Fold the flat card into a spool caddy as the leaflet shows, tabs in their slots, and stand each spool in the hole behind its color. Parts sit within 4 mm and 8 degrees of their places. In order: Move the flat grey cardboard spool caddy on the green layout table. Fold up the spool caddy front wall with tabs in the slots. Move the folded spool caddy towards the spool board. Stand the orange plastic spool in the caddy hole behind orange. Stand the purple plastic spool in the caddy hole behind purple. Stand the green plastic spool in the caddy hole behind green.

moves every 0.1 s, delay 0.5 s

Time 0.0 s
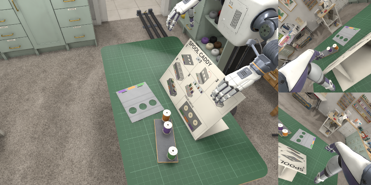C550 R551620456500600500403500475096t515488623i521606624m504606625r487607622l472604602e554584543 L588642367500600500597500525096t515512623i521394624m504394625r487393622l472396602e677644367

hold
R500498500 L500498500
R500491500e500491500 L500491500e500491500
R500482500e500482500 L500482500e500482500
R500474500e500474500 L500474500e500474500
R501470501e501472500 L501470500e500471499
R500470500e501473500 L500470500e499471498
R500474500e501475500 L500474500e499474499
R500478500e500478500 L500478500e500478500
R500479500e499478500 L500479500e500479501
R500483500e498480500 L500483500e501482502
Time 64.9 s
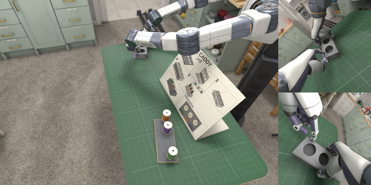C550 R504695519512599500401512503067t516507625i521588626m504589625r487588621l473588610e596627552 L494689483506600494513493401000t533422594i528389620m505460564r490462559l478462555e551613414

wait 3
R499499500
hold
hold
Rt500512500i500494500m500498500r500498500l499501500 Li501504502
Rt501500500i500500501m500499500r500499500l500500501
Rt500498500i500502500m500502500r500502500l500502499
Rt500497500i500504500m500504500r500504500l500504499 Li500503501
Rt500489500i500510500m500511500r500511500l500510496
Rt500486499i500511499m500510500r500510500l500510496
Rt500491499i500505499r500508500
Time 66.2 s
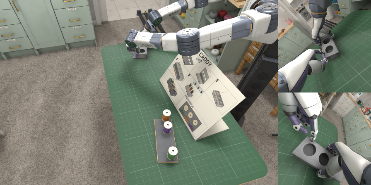C550 R504695519512599500401512503067t516507624i521588626m504589625r488588621l472588610e596627552 L494689483506600495513494401000t533422594i529390621m505460564r490462559l478462555e551613413

Rt500498500l500504498
Ri500503499
hold
R499500500 L501502499i500504501
R499499500 L501499499
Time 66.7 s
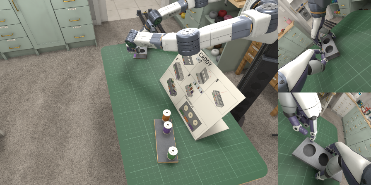C550 R503695519512599500401512503086t516497625i521598626m504597626r487596622l472595607e596627552 L494689483506600495513494401000t533422594i529389621m505460564r490462559l478462555e551613413

R498498500 L501495499
R498498501 L500490499i500503501
R498498500 L500489500i500501500
Li500498499
Li500497499
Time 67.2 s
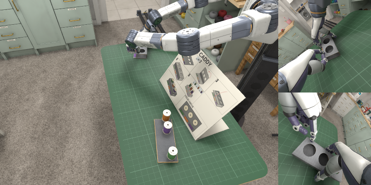C550 R503695519512599500401512503092t515492624i521597627m504601626r487602622l473599605e596627552 L494689483506600495513494401000t533422594i529389621m505460564r490462559l478462555e551613413

hold
hold
hold
hold
R501500500
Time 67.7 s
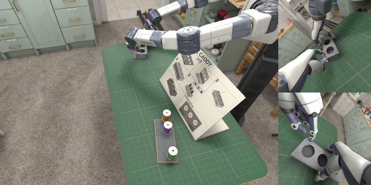C550 R503694519513599500401513503092t515492624i521597627m504601626r487602622l473600605e595627551 L494685483506600493512493401000t533422594i529393622m505460564r490462559l478462555e551611413

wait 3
Rt500511500i500495499m500489500r500488500l500490504 L500496500
R500501500500499500500l500489504 L500492500
R500501500500499499500t499510500i500494499m500489500r500489500l500488503 L500486500
Rt499509499i500492499m500488500r500489500l499497500 L501482500
Rt500499500i500491500m500495500r500495500l499504499 L503478498
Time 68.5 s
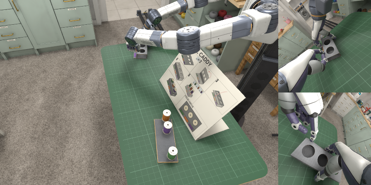C550 R503694519512599500401512503092t515492624i521598627m504601626r487602622l473600605e595627552 L494686483506600493512492401000t533422594i529390621m505460564r490462559l478462555e551611413

R501500499t499500500i501496500m500500499r500500499l499507498 L505477496
R501500499500499499500t499508500i500502500m500500499r500500499 L509477494
Rt500518500i500501500m500498500r500498500l500502499 L512477494
Rt501520500i500496500m500495500 L513477493
R500499500t501517500i500493500m500493499 L513477493e505482483
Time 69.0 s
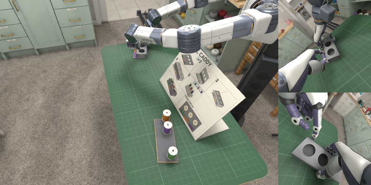C550 R503694519513599500401513502069t516503624i520587626m504586626r487585622l473584611e595627551 L494680483506600493512492401000t533422594i529390621m505460564r490462559l478462555e551608411

R500498500t500517499i500491500m500491499 L513476493
R500495500 L513476493
R500490500 L513476492
R500484500t499517499m501492499 L513476492
R500480500 L513477492
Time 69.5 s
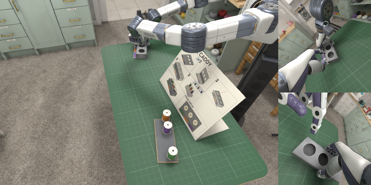C550 R503694519514599500401514502067t516506625i521588626m504588625r487587621l473587610e595627551 L499669480506600493512493401000t533422594i529390621m505460564r490462559l478462555e552602404

R500478500 L512477493
R500480500e499488508 L510482495
R500483500 L507487496
R500490501 L504494498
R500496500
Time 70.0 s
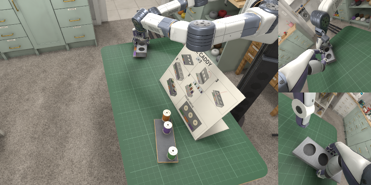C550 R503690519514599500401514502067t516506625i521588626m504587625r487586622l473586610e595625552 L505658476506600493512492401000t533422594i529390621m505460564r490462559l478462555e555595396

hold
hold
hold
Lt499501503m500500501
Lt498515515i498501501m500502512
